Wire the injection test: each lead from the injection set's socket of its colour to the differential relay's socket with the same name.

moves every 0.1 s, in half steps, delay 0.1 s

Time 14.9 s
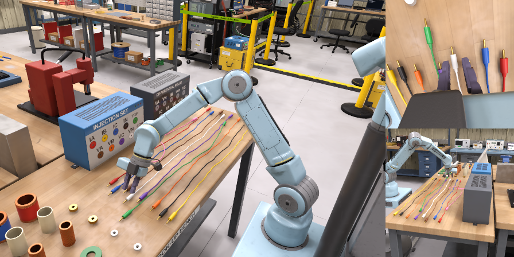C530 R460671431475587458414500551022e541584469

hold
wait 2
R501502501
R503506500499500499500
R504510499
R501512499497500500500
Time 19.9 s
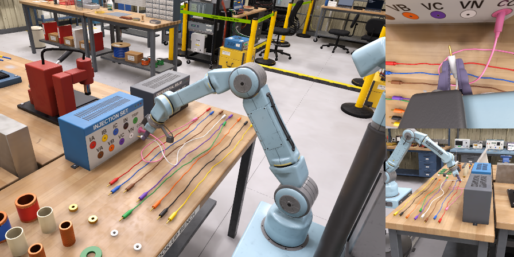C530 R460662504455587519539500592012e543578461

R463538536500520500500
R469518522501508501500
R480504511
R490502504
hold
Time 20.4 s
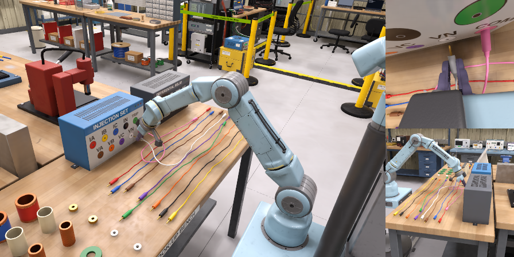C530 R452668512457587525552500586012e535585462

hold
hold
R497500500
R494500503
R493500504
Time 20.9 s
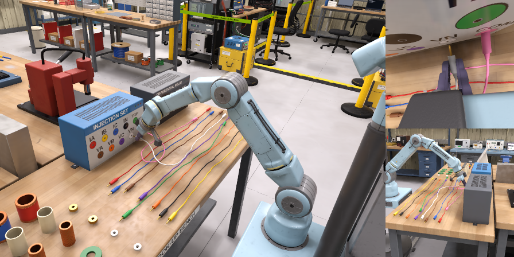C530 R451668512457587525551500586012e535586462

R491500506
R490500504
R490500504
R490500507
R490500507
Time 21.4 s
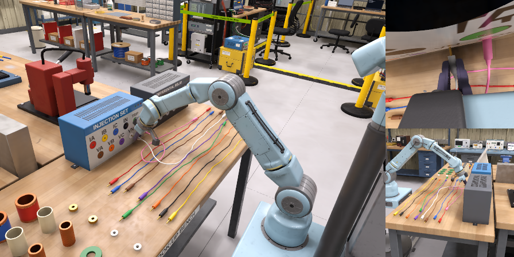C530 R449668513457587525551500586012e533587463

R490500507
R490500507
R489500508
R489500508
R487500510
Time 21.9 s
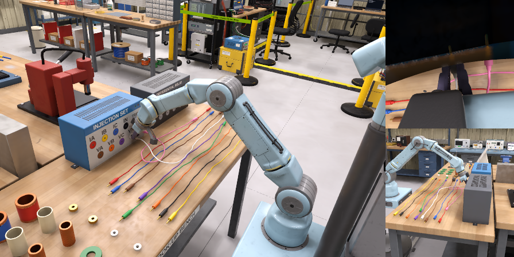C530 R447668514458587525552500586012e531589464

R487502510
R486502511
R481502512
R497502503500500500500
R497502503503500503500
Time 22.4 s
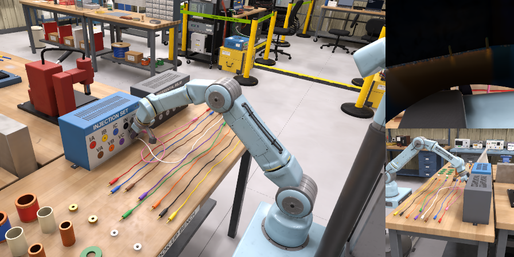C530 R446668515459588524552501586012e531590464

hold
hold
hold
hold
R501500501501498501500
R503500500
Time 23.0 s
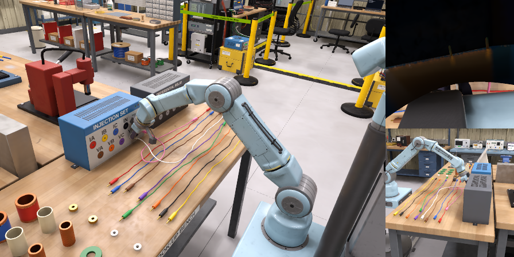C530 R446668515458587525551500586012e531590464

hold
hold
R500500500
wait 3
R500500500500500500510
hold
hold
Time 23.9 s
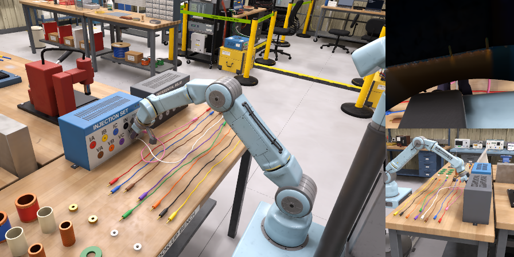C530 R446668515457587525551500586018e531589464

hold
R506494497500498500500
R514480489501492501500
R524466471501480501500
R532458438500466500500
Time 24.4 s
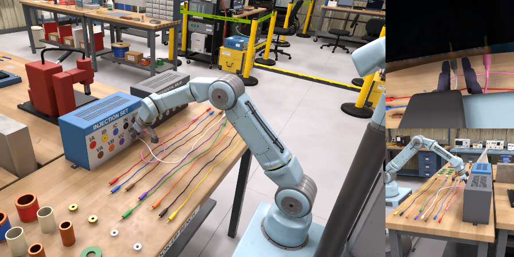C530 R449664512455586522544500590022e536585464

R530462410500456500500
R523476389500450500500
R514490377501448499500
R512498374501446499500
R509502374500446500500
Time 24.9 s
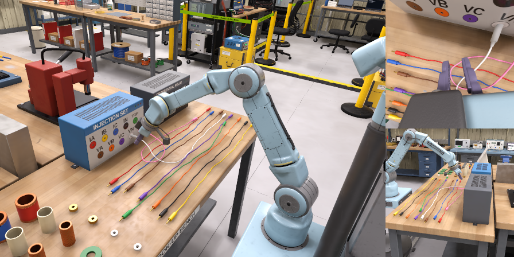C530 R455659482450586501500499600022e549575462

R509502374499448499500
R507502373499448499500
R509500371499446499500
R510502376499446499500
R510502376500448500500
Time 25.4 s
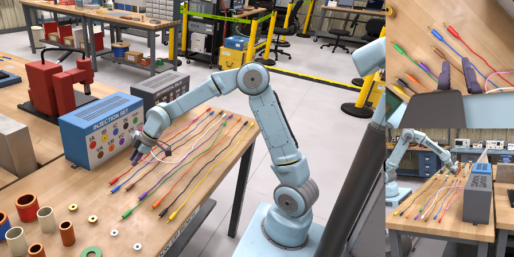C530 R458659448456587477452500588022e551574461

R509504377500448500500
R510510376499448499500
R509520386499454499500
R507536410500466500500
R507546435500476500500
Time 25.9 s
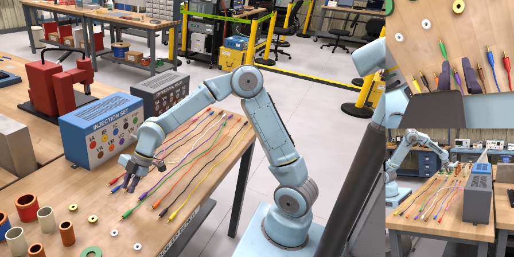C530 R461664418471587461420500559022e543578459

R502540465
R500528486
R501518496
hold
R500500500
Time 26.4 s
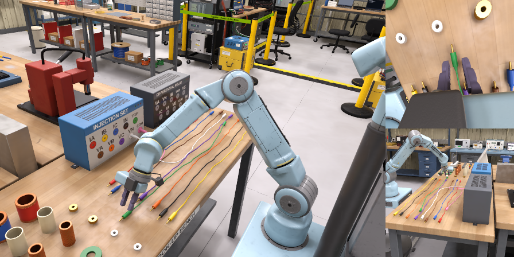C530 R462671413473587459417500555022e539581459

hold
hold
R499514496499500499500
R497526494
R496530496499500499500
R499526499
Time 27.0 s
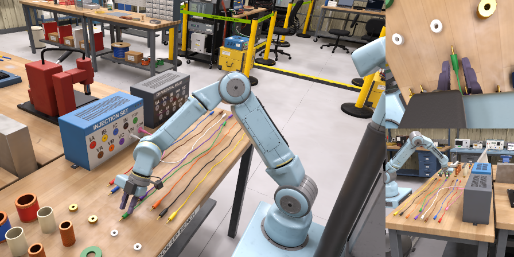C530 R461675412473587458417501555022e536583460

R500520500
R500514500
hold
hold
R500502500500500500478
hold
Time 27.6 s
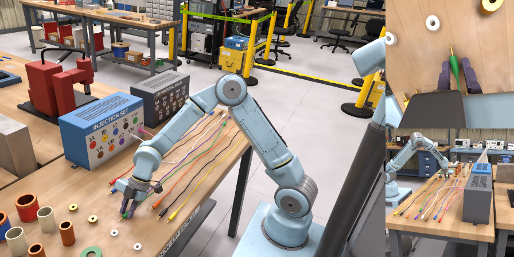C530 R461678412473587458417501555022e535585460

hold
hold
hold
hold
R501502499
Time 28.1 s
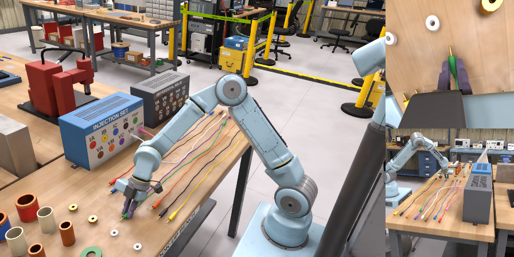C530 R461678412473587458417501555012e535585460

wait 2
R501484501
R501460507500502500500
R501426513500504500500
R501400518500506500500
R502388525500508500500
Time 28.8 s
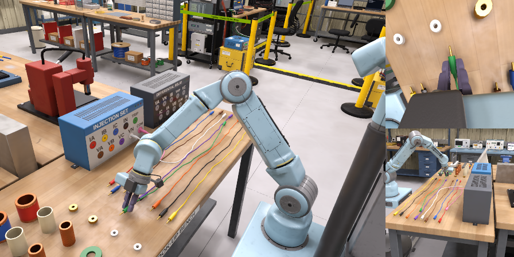C530 R461666414472587459418501557012e543578459

R501392538499514499500
R502414565499524499500
R503440592500536500500
R504472613500546500500
R504496622500550500500
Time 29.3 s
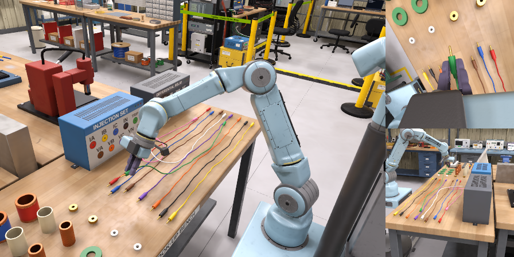C530 R462643431463587466434501575012e557570457

R504508622500550500500
R504510625500552500500
R504508625501552499500
R505508626501552499500
R507508622501550501500
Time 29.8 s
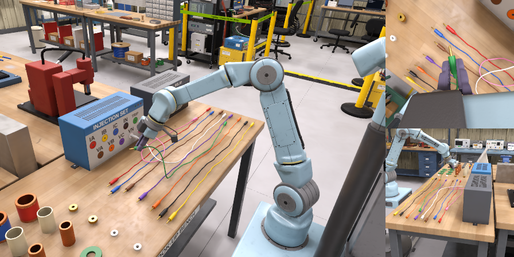C530 R463645465452587487476501597012e561569458

R505510623501550501500
R507508625501550499500
R505508623501550499500
R503510620500550500500
R496516616500550500500
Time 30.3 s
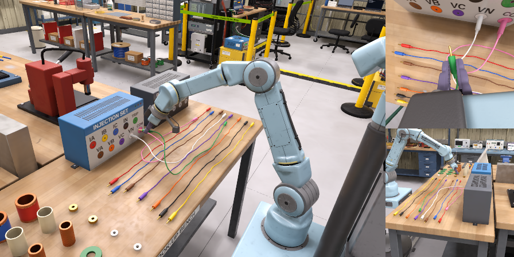C530 R464647498452587511523501597012e556572462

R482524593501542499500
R465530562503532500500
R463522536501518501500
R471510519500506500500
R484502510
